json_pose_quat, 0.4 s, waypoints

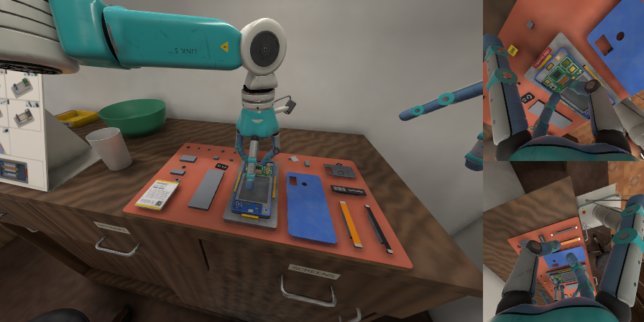R 362 -218 186, 1 1 -100, -46 89 0, 16, tips 0 -15 123, 96 0 109, 0 15 123, -96 0 109. L 462 50 66, 0 -4 -100, 1 -100 4, 17, tips 0 15 124, 95 0 110, 0 -15 123, -96 0 109. Base. Camera 161 19 291, 78 18 -60, 22 -98 0
{"right": {"position": [0.362, -0.218, 0.186], "rotation": [0.005, -0.239, 0.971, 0.003], "gripper": 0.016, "thumb": [0.000, -0.015, 0.123], "index": [0.096, 0.000, 0.109], "middle": [0.000, 0.015, 0.123], "ring": [-0.096, 0.000, 0.109]}, "left": {"position": [0.462, 0.050, 0.066], "rotation": [0.021, 1.000, 0.006, -0.002], "gripper": 0.017, "thumb": [0.000, 0.015, 0.124], "index": [0.095, 0.000, 0.110], "middle": [0.000, -0.015, 0.123], "ring": [-0.096, 0.000, 0.109]}, "base": [0.000, 0.000, 0.000]}

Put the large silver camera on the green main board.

{"right": {"index": [0.097, 0.000, 0.109], "middle": [0.000, 0.014, 0.124], "ring": [-0.097, 0.000, 0.109]}, "left": {"position": [0.456, 0.075, 0.075], "rotation": [0.020, 1.000, -0.008, -0.009], "gripper": 0.005, "thumb": [0.000, 0.010, 0.122], "index": [0.096, 0.000, 0.109], "middle": [0.000, -0.010, 0.121], "ring": [-0.095, 0.000, 0.109]}}
